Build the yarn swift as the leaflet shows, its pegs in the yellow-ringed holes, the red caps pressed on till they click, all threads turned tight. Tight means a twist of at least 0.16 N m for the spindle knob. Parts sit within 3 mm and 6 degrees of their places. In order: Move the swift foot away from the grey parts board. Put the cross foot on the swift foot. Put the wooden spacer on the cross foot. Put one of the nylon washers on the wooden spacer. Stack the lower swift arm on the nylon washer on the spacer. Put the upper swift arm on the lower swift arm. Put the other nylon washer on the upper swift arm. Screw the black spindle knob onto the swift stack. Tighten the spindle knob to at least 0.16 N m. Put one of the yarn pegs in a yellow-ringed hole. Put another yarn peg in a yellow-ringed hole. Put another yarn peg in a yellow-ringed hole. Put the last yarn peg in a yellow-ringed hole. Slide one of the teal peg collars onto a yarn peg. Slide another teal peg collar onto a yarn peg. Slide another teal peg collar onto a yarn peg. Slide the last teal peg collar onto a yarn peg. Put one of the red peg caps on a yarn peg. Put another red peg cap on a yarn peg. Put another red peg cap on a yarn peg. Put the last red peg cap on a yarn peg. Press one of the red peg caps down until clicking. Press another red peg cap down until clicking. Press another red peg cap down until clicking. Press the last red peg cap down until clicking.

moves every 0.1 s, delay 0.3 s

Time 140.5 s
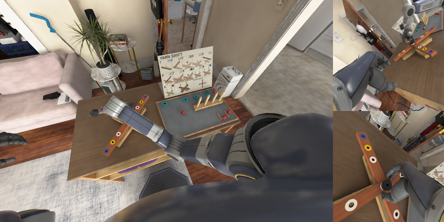C556 R443641334504599489468512594047t515515624i523577625m507578625r491540563l478540556e513622284 L362606278521591535452541422056t515489625i521418626m504418625r487417622l473416609e390595194 E481556

R501501498499445500500
R501500498499444500500
R502500499499444500500l501499501
R502501499499445500500
R502500498499445500500
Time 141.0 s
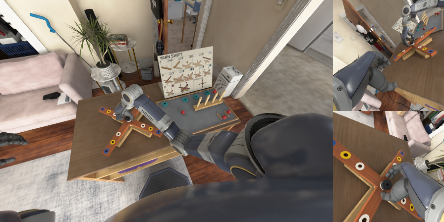C556 R443641334512599498402512519048t515515624i523577625m507578625r491540565l478540559e520623290 L361606278521591535452541422056t515489625i521418626m504418625r487417622l473416609e390595194 E481556

R503500498499444500500
R503500499499444501500
R502500499499446501500t500503500i500498501m500496500
R502500499500456500500t500505500i500496501m500495500
R502499499500468500500i500495500m500495500
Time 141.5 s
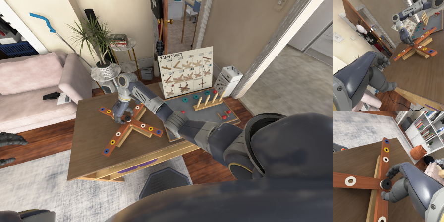C556 R444642334508599509436512424048t515515624i523577625m507578625r491540566l479539560e513609305 L361606278521591535452541422056t515489625i521418626m504418625r487417622l473416609e390595194 E481556

R503500499500482500500t500504500i500494500m500495500
Rt500504500i500494500m500495500
R502501500500499500500t500504500i500495500m500495500
Rt500504500i500494500m500495500
Rt500504500i500499500m500499500
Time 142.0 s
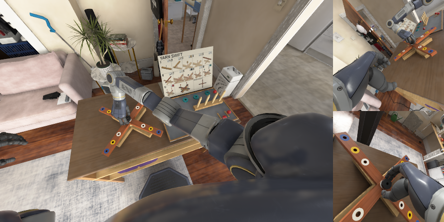C556 R444641333501599511492511401035t515521624i523571626m507571625r491540566l479539560e503593311 L362606278521591535452541422056t515489625i521418626m504418625r487417622l473416609e391595194 E481556

R501501500500502501500t500504500
R501501500500510501500t501507498i499494498m499495498l500500499
R501501500500521500500t502517495i499487496m499488496r499500498l500500498
R501501500501536500500t503527491i498482495m499484494r500500497l501500497
R500501500501547500500t504529490i498482495r500500497
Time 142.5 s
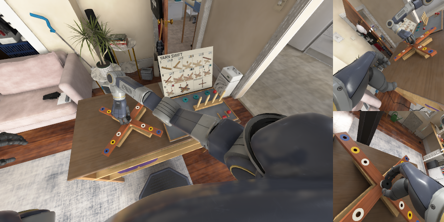C556 R444641334501599510489511401029t515525624i524569626m507569626r491540566l479539560e503593311 L362606278521591535452541422056t515489625i521418626m504418625r487417622l473416609e390595194 E481556

R501500500500552500500t504530489r500500497l501501497
R501500500500553500500r500500497e517531476
R500501500500553500500r500500497l500500498
R500501500500553500500i496483494r500500497l500500498
R501500500501552500500
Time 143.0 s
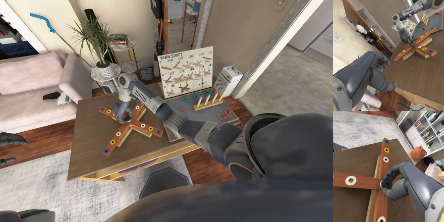C556 R444641334509599507423511438024t513527624i525566626m506565625r490540561l479539556e513609305 L362606278521591535452541422056t515489625i521418626m504418625r487417622l473416609e390595194 E481556

R500500500501551500500t506529489r500501498l500501498
R500500501500543500500
R501500500500532500500
R500501500500523500500t505530489r499501499l500501499
R500503500500519500500
